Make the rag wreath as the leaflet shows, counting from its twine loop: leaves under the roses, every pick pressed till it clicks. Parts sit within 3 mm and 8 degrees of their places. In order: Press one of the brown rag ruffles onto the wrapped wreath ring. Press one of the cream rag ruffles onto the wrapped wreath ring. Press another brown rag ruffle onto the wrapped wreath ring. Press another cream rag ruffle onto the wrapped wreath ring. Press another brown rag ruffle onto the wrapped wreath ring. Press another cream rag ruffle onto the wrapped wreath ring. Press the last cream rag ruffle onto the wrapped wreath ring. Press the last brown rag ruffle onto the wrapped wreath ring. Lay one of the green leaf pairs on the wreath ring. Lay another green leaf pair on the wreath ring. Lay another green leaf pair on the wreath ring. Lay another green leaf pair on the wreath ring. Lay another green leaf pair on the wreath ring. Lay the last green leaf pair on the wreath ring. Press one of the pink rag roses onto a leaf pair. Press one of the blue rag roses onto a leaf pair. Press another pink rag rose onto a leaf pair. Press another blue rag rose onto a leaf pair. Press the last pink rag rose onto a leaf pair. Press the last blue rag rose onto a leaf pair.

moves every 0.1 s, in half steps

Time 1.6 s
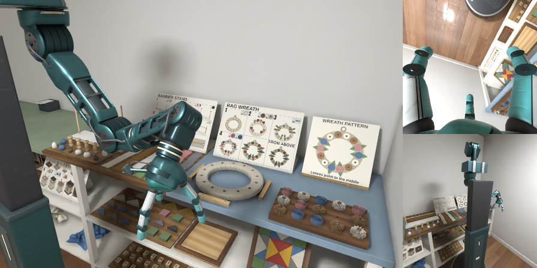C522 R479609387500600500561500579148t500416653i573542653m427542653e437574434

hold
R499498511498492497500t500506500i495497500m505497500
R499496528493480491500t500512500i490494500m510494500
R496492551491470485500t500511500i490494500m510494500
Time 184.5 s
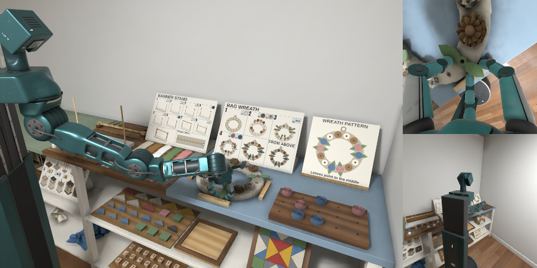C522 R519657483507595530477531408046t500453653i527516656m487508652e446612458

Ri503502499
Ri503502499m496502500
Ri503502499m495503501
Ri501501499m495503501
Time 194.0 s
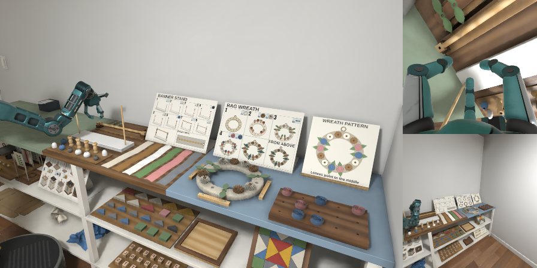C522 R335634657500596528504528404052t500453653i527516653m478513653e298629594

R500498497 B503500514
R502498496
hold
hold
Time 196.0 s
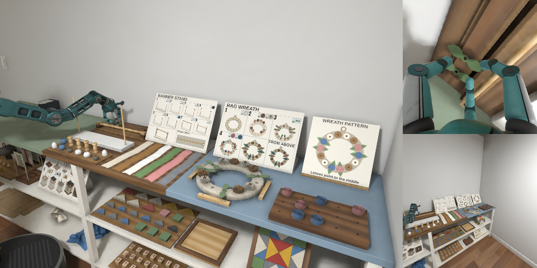C522 R353652687515594530460534415052t500453653i527516653m478513653e295620606

hold
hold
hold
Ri498499500m498501500
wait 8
R503514500500502500500
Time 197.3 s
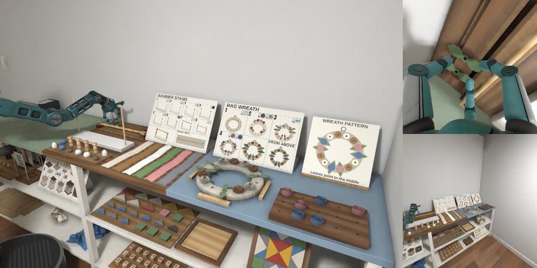C522 R353652687515594530461534415052t500453653i525514653m476514653e295620606

R504528502500504500500
R504534502
R504530502
R504522505
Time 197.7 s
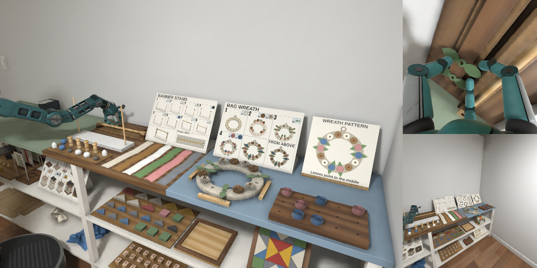C522 R354658687516594530459534415052t500453653i525514653m476514653e295621606

R503512508
R502504506
hold
hold
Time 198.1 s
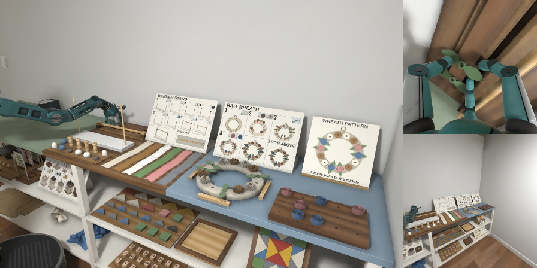C522 R355660688516594530459534415052t500453653i525514653m476514653e295619607

hold
Ri497498501m503498501
hold
Ri497498501m503498501
Ri496498501m504498500
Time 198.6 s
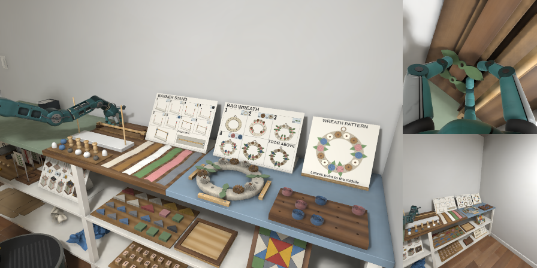C522 R355660688516594530459534415048t500453653i522513654m479512654e295619607

Ri496498500m505497500
Ri495497499m505497499
Ri494496498m506497498
Rm506497498
hold
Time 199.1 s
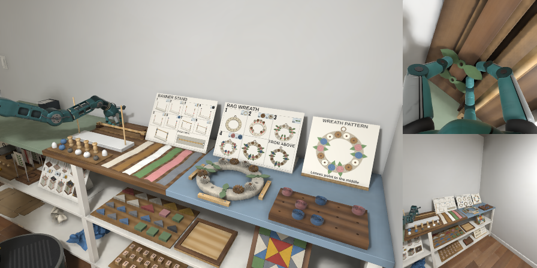C522 R355660688516594530459534415044t500453653i520512654m481511654e295619607

hold
R500482500
R500462500500496500500
R500440500500486500500
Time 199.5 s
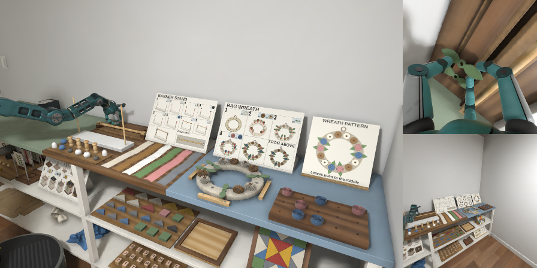C522 R355655689515594530461534414044t500453653i520512654m481511654e296619607

R502424499498478501500
R499416496498474501500
R494420489498474501500
R489442483500478500500
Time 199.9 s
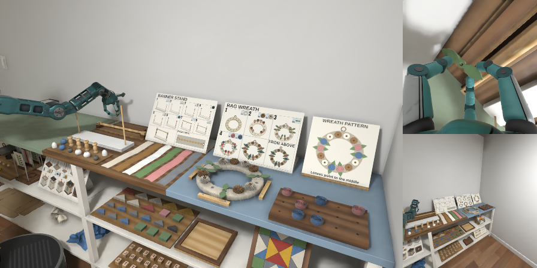C522 R354639687510594532476533409044t500453653i520512654m481511654e300611607

R487468483500482500500
R490490487498488501500
hold
hold
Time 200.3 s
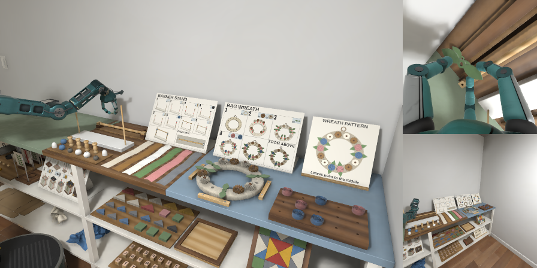C522 R352635685507594532484533407044t500453653i520512654m481511654e302611606

hold
hold
hold
B495500493
B485500481
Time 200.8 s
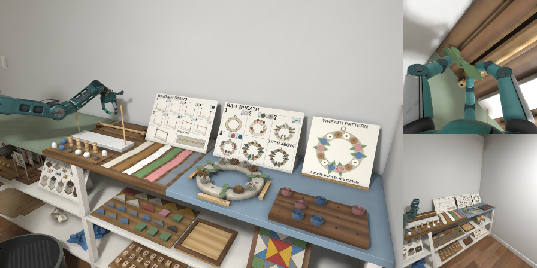C522 R353636683507595532483532407044t500453653i520512654m481511654e302610606

R499498496 B474501466
R497492492 B465501453
R497492492502502499500 B457502443
R498496497 B450503435
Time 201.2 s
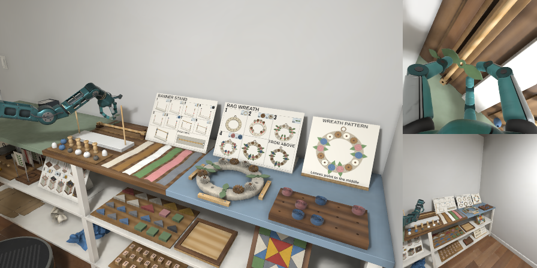C522 R359635655512594531469533411044t500453653i520512654m481511654e297611589

B446504428
B444504426
R499500498 B443504427
R500500500 B444504429
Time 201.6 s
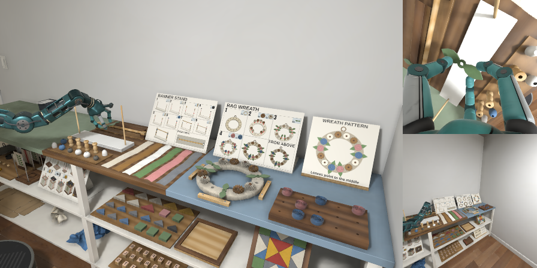C522 R359635612519594527450533420044t500453653i520512654m481511654e285611562

B448503433
B454503441
R501502504 B462502450
B471502462
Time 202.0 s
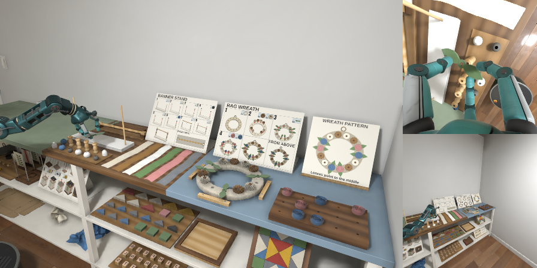C522 R352635580523594524437533430044t500453653i520512654m481511654e270611541

R504504505 B480501476
B491501490
R502504506 B501501497
B509501497
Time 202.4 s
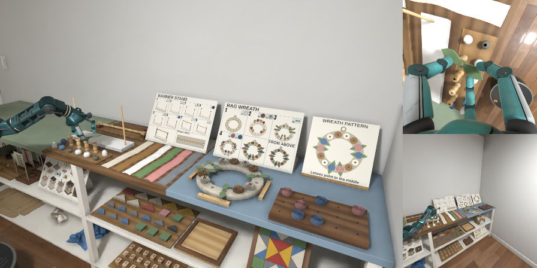C522 R351635575524594523435533432044t500453653i520512654m481511654e266611538

B516500493
B523500488
B529500485
B535500483
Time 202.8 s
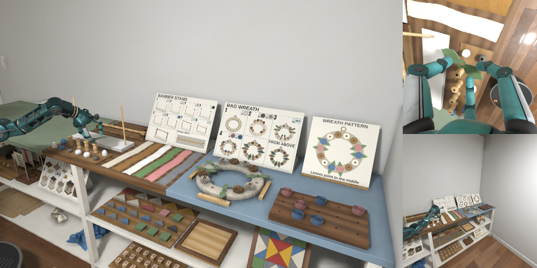C522 R363635570525594522433533434044t500453653i520512654m481511654e275611535

B542499480
B548499479
R505502496 B552499478
B557499477
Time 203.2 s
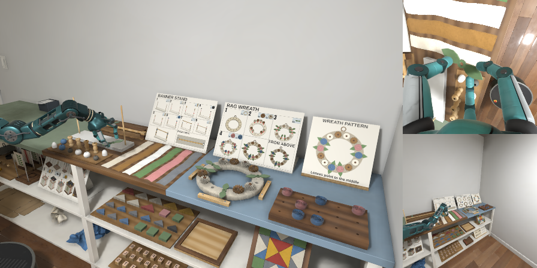C522 R387635557526594520429533438044t500453653i520512654m481511654e296611528

B562499474
B565498473
B567498472
B570498472
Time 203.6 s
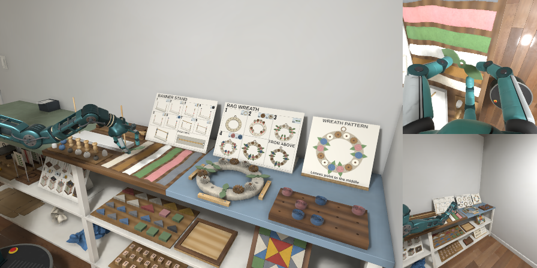C522 R418635538527594518424533444044t500453653i520512654m481511654e324611517

B572498472
B573498471
B573498472
B572498472
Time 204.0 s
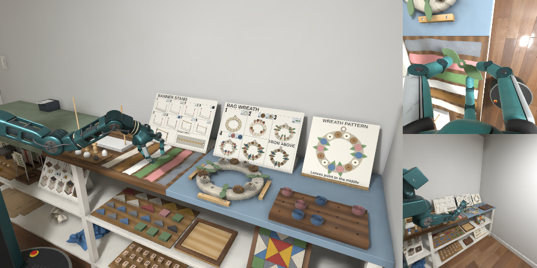C522 R450635514529594516420533450044t500453653i520512654m481511654e354611501

B571498472
B569498473
B567498474
B565498476
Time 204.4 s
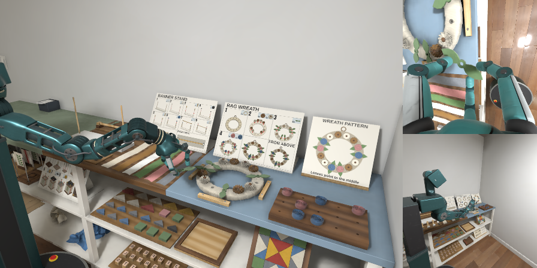C522 R478635489530594514416533457044t500453653i520512654m481511654e382611484

B561498478
B556498479
B550499481
R495496504 B545499484
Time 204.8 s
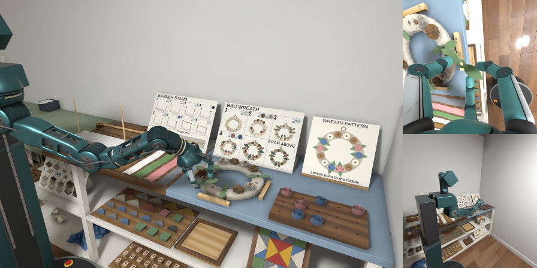C522 R499636468531594512413533463044t500453653i520512654m481511654e403611468

B540499486
R498498501 B534499487
B527499490
B520499493
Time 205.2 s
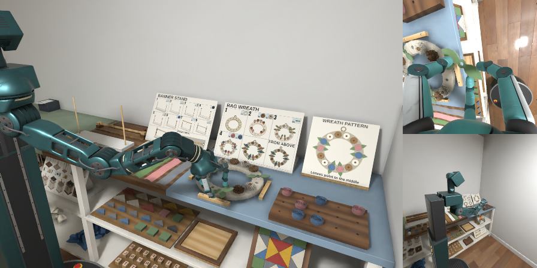C522 R511636455531594511412533466044t500453653i520512654m481511654e416611458

B514500496
hold
hold
hold
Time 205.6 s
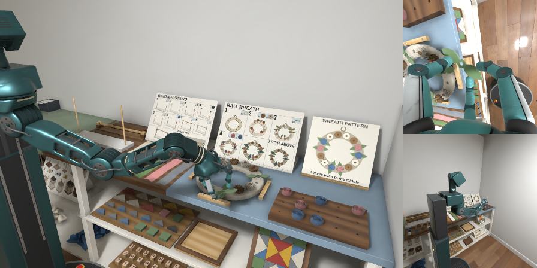C522 R513635454531594510412533466044t500453653i520512654m481511654e419611456

hold
hold
hold
hold
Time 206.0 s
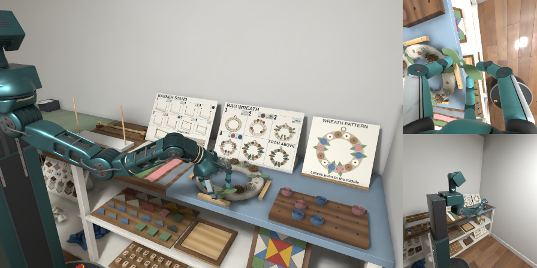C522 R512635453531594510412533466044t500453653i520512654m481511654e419611456

hold
R497504512500494500500
R495508529500488500500
R493516546500482500500
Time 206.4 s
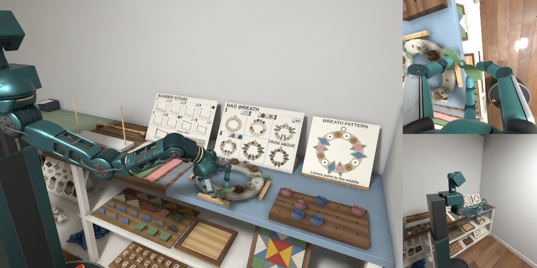C522 R512637457531594512414533461044t500453653i520512654m481511654e419612457

R492520559500476500500
R488522570501472502500
R488524575501470502500
R488526575500470500500
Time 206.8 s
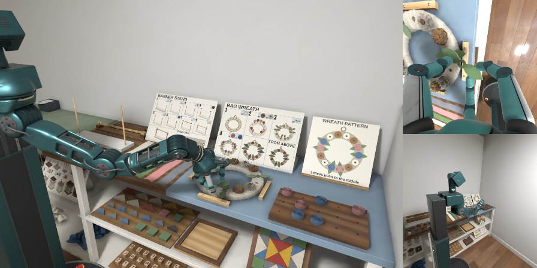C522 R510641471527595518422533446044t500453653i520512654m481511654e419614462

R488526575500468500500
R489524571502470499500
R491520563503474498500
R491516550502480499500
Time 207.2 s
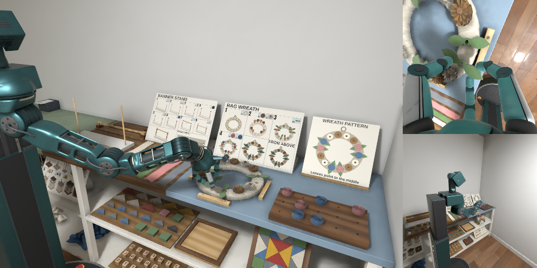C522 R507647488524594524437534430044t500453653i520512654m481511654e419615467

R494512535502486499500
R496504518502492499500
hold
R500500500
hold
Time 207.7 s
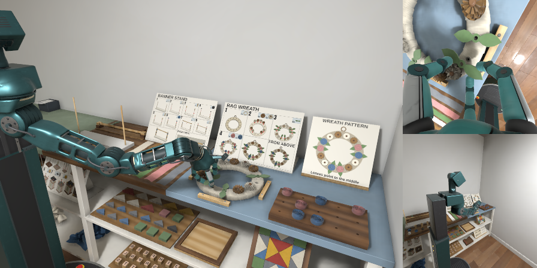C522 R506648491523594526441534427044t500453653i520512654m481511654e419615469

hold
R502512499495502504500
R503524498492504509500
R504526499492504506500
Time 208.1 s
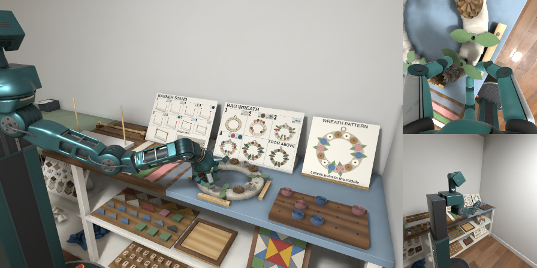C522 R507651491519596522439529427044t500453653i520512654m481511654e420614469

R502524499
R500526500
R499524498
R500514500
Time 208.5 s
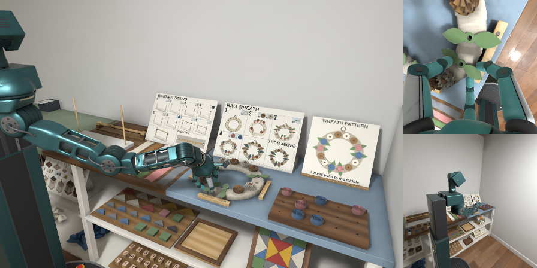C522 R507656491520596521438529427044t500453653i520512654m481511654e419615470

R500504500
hold
hold
R500500500i504503500m496502500
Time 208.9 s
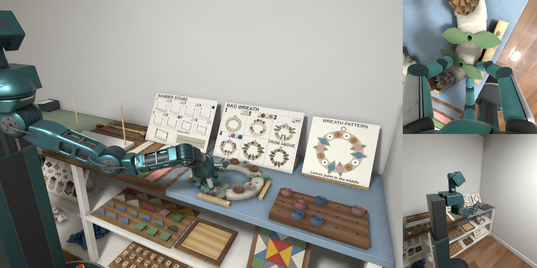C522 R507656491520596521438529427044t500453653i520512654m481511654e419615470

hold
Ri503502499m497502499
Ri503502499m497502499
Ri502501499m498501499
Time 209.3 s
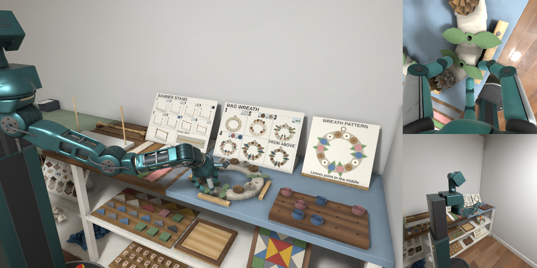C522 R507657491520596521438529427051t500453653i524514653m477513653e419615470

hold
hold
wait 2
R500482500t500506499i494497499m506497499
R500464500500502500500
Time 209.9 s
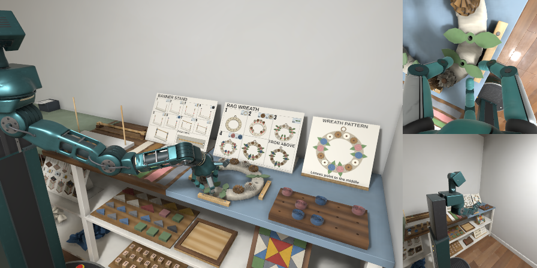C522 R507654491520596521438529427047t500456652i523513653m479512653e419615470

R500442500498506494500t500505500
R499432498494512489500t500505500i495497500m504498500
R501432489492518483500t500504500m504498500
R508442474493520481500t500505500i496498500m504498500
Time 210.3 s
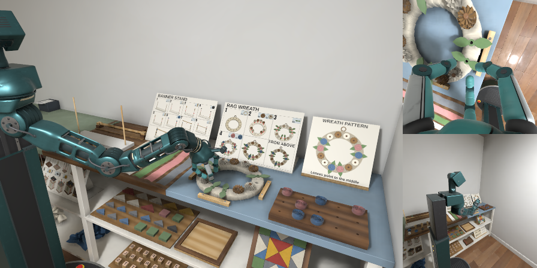C522 R507640489531594514434532432034t500462652i518510653m484509652e418617471

R521458446493522478500t500505500i495497500m504498500
R530472421494520479500t500505500m504498500
R532484414497516482500t500505500i496497500m504498500
R530490421496512485500t500505500i495497500m504498500
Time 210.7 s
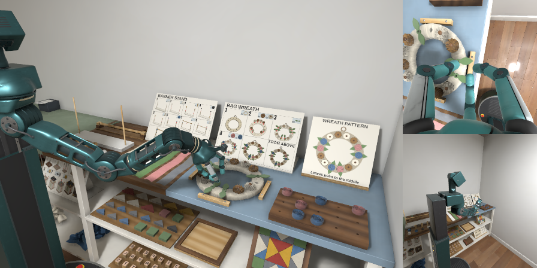C522 R513634475544589507430539440025t500468652i513508653m488507652e417619467

R523496439497508490500t500505500i495497500m504498500
R515498461499506493500t500505500i495497500m504498500
R507500479499504496500t500505500i495497500m504497500
Rt500505500i495497500m505497500
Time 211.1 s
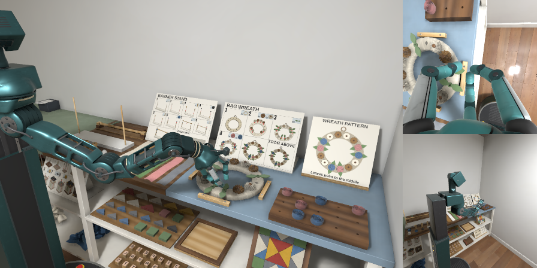C522 R517634465550587503430542442012t500475652i507504653m492504653e417618463

Rt500505500
R500500500t500505500
Rt500505500
Rt500505500
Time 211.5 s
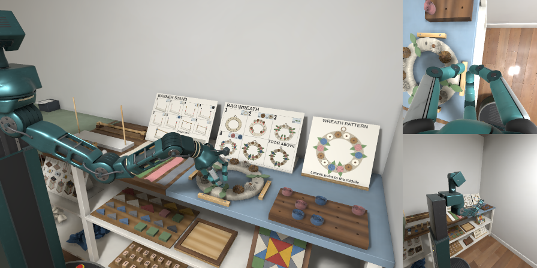C522 R517634465550587503430542442007t500481652i507504654m493504654e417618463

Rt500505500 B496500502
Rt500505500 B490500504
Rt500505500 B482500507
Rt500505500 B475500510
